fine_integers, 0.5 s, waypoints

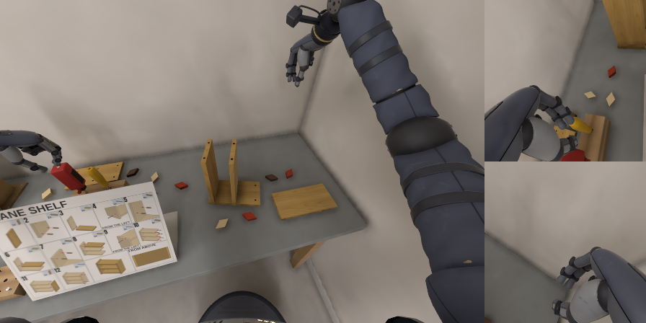R 697 -168 444, 0 0 -100, 97 25 0, 21, tips 15 29 125, 24 64 125, 6 65 126, -10 40 66, -22 39 60. L 465 560 297, 1 -1 -100, -83 56 -1, 15, tips 15 -32 125, 24 -62 125, 6 -62 125, -10 -40 66, -22 -39 60. Base. Head 0 47. Camera 130 0 670, 68 0 -73, 0 -100 0
69683,-16834,44426,19283,24765,55,2081,1520,2886,12465,2388,6436,12517,610,6499,12550,-983,4025,6624,-2154,3896,5970,46479,56034,29737,-14739,27688,-132,1505,1488,-3170,12464,2355,-6155,12495,631,-6194,12515,-953,-3980,6628,-2150,-3905,5976,0,0,0,-4,8211

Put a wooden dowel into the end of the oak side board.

69683,-16835,44387,19274,24770,53,2117,1509,2913,12460,2352,6418,12515,610,6513,12556,-984,4024,6633,-2132,3899,5977,42505,68141,28232,-15968,27014,-33,1525,1504,-3169,12468,2360,-6172,12500,628,-6135,12525,-956,-3979,6636,-2054,-3907,5926,-20,0,-1,-11,8213
